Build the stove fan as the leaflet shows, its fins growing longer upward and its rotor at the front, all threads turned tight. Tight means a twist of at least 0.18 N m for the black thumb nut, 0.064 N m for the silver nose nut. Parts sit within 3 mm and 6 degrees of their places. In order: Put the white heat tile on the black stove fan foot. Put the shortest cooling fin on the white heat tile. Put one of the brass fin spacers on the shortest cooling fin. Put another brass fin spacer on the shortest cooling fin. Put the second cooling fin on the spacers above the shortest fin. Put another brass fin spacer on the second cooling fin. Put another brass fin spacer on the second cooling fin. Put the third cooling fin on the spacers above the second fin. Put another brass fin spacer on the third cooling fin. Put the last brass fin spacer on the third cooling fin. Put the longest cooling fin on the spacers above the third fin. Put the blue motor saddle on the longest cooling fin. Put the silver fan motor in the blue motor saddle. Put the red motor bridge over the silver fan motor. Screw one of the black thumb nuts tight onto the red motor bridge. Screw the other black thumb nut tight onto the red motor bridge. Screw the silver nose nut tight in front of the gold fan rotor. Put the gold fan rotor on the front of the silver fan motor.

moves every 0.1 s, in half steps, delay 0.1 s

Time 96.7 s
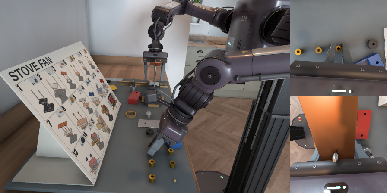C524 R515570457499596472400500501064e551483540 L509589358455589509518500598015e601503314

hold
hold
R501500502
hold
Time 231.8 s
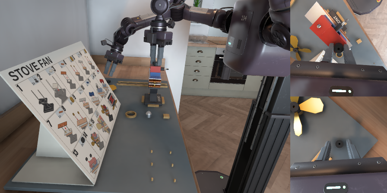C524 R453579501469590471431500572040e547492536 L515546439500600500569500428025e563445383

hold
hold
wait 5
L504498499500498500510
L504498499500498500507
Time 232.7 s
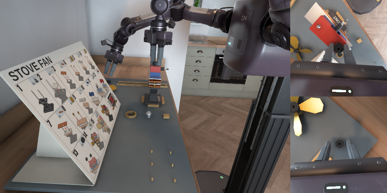C524 R452579501469590471431500572040e547492536 L515546439500600500568500426025e563445383

hold
hold
L503498497500476500500
L501498496500432500500
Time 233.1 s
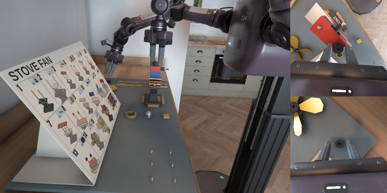C524 R453579501469590471431500572040e547492536 L515545439500600500568500427032e563445383

L501500496502404501500
L503500497500394500500
L503500497500394500500
L502498499500394500500
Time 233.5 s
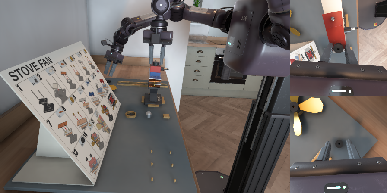C524 R452579501469590471431500572040e547492536 L515545439500600500599500483032e559449380

L502498499500392500500
L502498499500394500500e483522495
L502500499500394500500
L503500497500394500500
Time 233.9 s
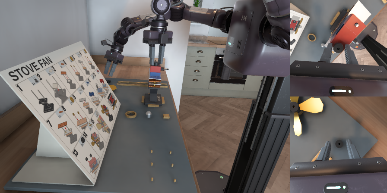C524 R452579501469590471431500572040e547492536 L515545439500600500580500560032e555454376

L503498497500394500500
L502498499500394500500e489512501
L502500499500392500500e496502505
L504500499500392500500e498500506
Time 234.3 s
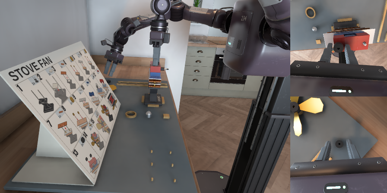C524 R452579501469590471431500572040e547492536 L515545439500600500511500599032e552458375

L504498499500394500500e498502506
L503498497500394500500e498502506
L501498496500392500500e498502506
L502498499500392500500e496502505
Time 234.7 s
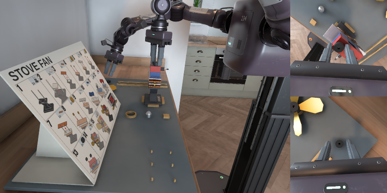C524 R453579501469590471431500572040e547492536 L515545439500600500435500576032e552458375

L502498499500394500500e496502505
L502500499500394500500e496502505
L503500497500394500500e497502503
L503500497500394500500e497502503
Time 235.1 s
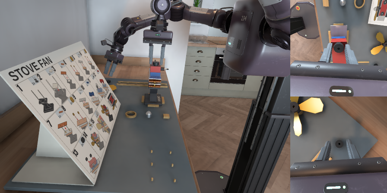C524 R452579501469590471431500572040e547492536 L515545439500600500400500503032e552458375

L502500499500392500500e499502504
L502498499502392501500e499502504
L502498499502418501485e501498504
L504498499500462500500
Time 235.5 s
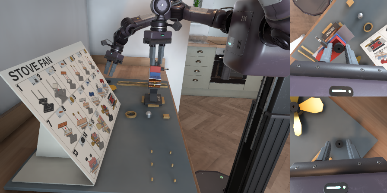C524 R452579501469590471431500572040e547492536 L515545439500600500430500429032e552458375

hold
hold
hold
hold
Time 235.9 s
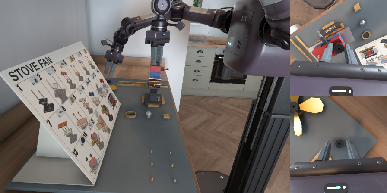C524 R453579501469590471431500572040e547492536 L515545439500600499443499418025e552457375

hold
hold
L502500499502524499500
L502500499501568498500e508488509
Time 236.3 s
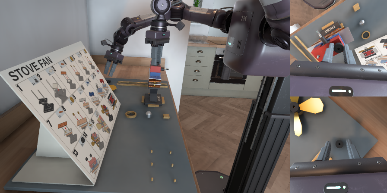C524 R452579501469590471431500572040e547492536 L515545439500600499443499418025e552457376

L504500499500598500500
L504500499500606500500
L504500499500608500500e516478517
L504500499500606500500
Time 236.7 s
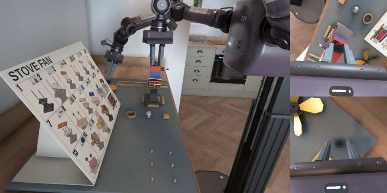C524 R452579501469590471431500572040e547492536 L515545439500600500408500460024e555454377

L504500499500606500500
L504500499500608500500e516480522
L504500499500608500500
L504500499500608500500
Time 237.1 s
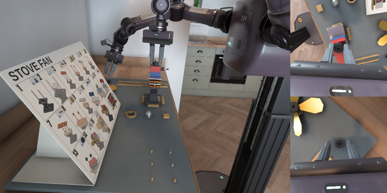C524 R452579501469590471431500572040e547492536 L515545439500600500413500549024e559448380

L504500499500606500500
L504500499500606500500e505494512
L504500499500606500500e496502505
L504500499500608500500e492506500
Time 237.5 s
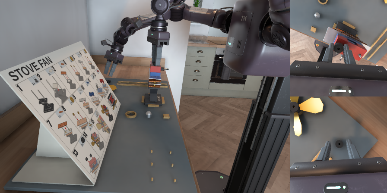C524 R452579501469590471431500572040e547492536 L515545439500600500476500597024e563445383

L504500499500608500500e492508500
L504500499500606500500e495504503
L504500499502606501500e495504503
L504500499502606501500e494504500
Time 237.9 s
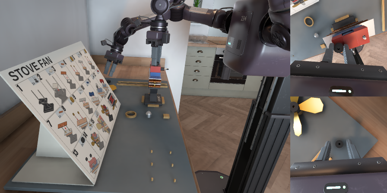C524 R452579501469590471431500572040e547492536 L515545439500600500555500584024e562445383

L504500499500606500500e495504503
L504500499500608500500e495504503
L505500497500608500500e493504502
L505500497500606500500e495504503
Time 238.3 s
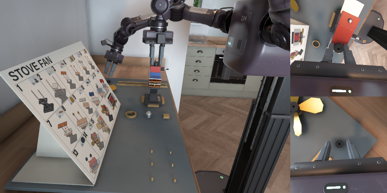C524 R452579501469590471431500572040e547492536 L515545439500600500596500527024e562445383

L504500499500606500500e494504505
L504500499500606500500e494504505
L502500499500582500500e492508500
L502500499502538501500
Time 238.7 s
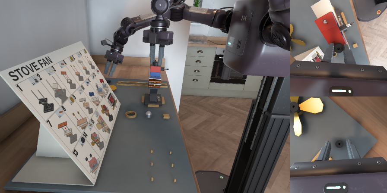C524 R452579501469590471431500572040e547492536 L515545439500600500579500439024e562445383

L502500499502510501500
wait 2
L502500499502500501510
L502500499502500501508
hold
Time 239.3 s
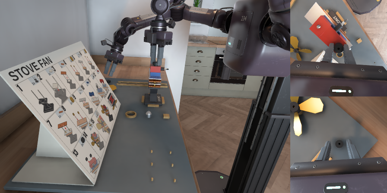C524 R453579501469590471431500572040e547492536 L515545439500600500568500426024e562446383

hold
hold
hold
L503498497500474500500
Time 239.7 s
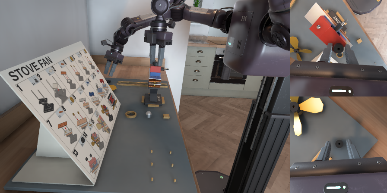C524 R453579501469590471431500572040e547492536 L515546439500600500568500426032e562446382

L503498497500432500500
L502500499500404500500
L502500499500394500500
L502498499500392500500
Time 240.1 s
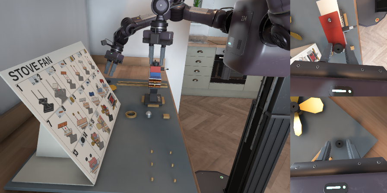C524 R453579501469590471431500572040e547492536 L515546439500600500596500473032e559448380

L503498497500392500500
L503498497500394500500
L502500499500394500500e483520495
L502500499500392500500
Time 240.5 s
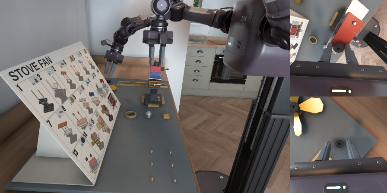C524 R452579501469590471431500572040e547492536 L515546439500600500585500552032e555454376

L502498499500394500500
L503500497500394500500
L501500496500392500500e495506503
L502498499500392500500
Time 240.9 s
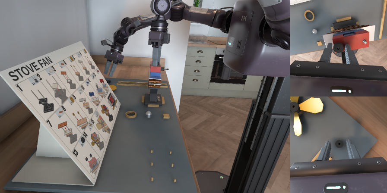C524 R452579501469590471431500572040e547492536 L515546439500600500520500598032e551459374

L504498499500394500500e500498508
L503500497500394500500e498500506
L503498497500394500500e500498508
L502498499500392500500e496502505
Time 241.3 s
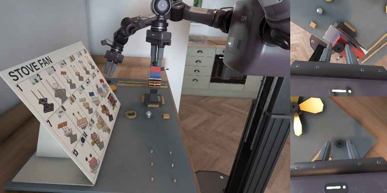C524 R453579501469590471431500572040e547492536 L515546439500600500442500581032e551458375

L502500499500392500500e498500508
L502500499500394500500e496504505
L503498497500392500500e498502506
L503498497500392500500e497504503
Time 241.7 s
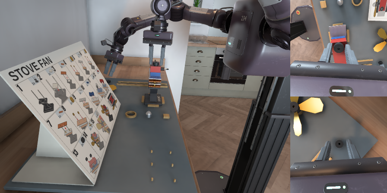C524 R452579501469590471431500572040e547492536 L515546439500600500401500513032e551458375

L503498497500394500500e499500504
L502500499502394501500e495504503
L504500499500392500500e497502503
L502500499501416498485
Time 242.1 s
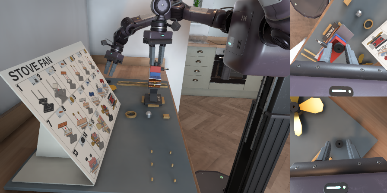C524 R453579501469590471431500572040e547492536 L515546439500600500423500436032e551458375

L502498499500462500500e497502503
hold
L503498497500500500500
hold
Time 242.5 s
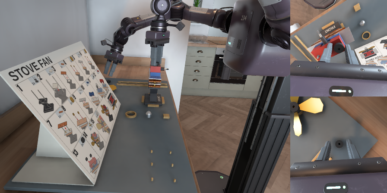C524 R452579501469590471431500572040e547491536 L515546439500600500443500418029e551458375

hold
hold
hold
L502500499502524501500
L502500499502568501500
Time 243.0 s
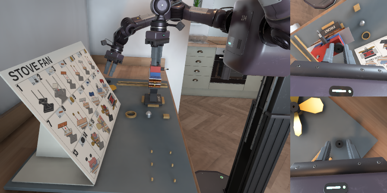C524 R452579501469590471431500572040e547492536 L515546439500600500442500419023e551458375

L502500499500598500500e512480514
L502500499500606500500
L504500499500606500500
L504500499500606500500e516480517
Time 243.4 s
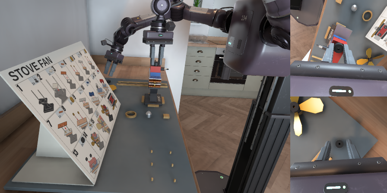C524 R453579501469590471431500572040e547492536 L515546439500600500405500468023e554454377

L504500499500608500500
L504500499500608500500
L504500499500606500500e516480522
L504500499500606500500
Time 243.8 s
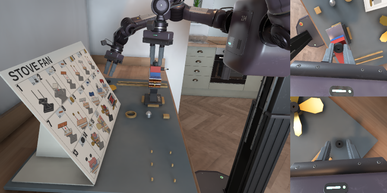C524 R452579501469590471431500572040e547492536 L515546439500600500412500548023e558450379

L504500499500608500500
L504500499500608500500e506492514
L504500499500608500500e502498509
L504500499500606500500e498502506
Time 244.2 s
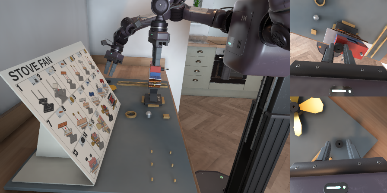C524 R452579501469590471431500572040e547492536 L515546439500600500485500599023e562445382

L504500499500606500500e493504502
L504500499500606500500e495504503
L504500499500606500500e496504505
L504500499500608500500e493506502
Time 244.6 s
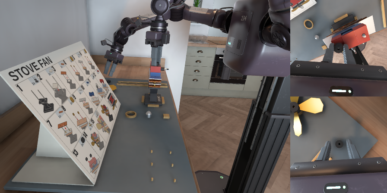C524 R452579501469590471431500572040e547492536 L515546439500600500562500579023e562445383

L504500499500608500500e495504503
L504500499502606501500e496502505
L504500499502606501500e493504502
L504500499500608500500e493504502
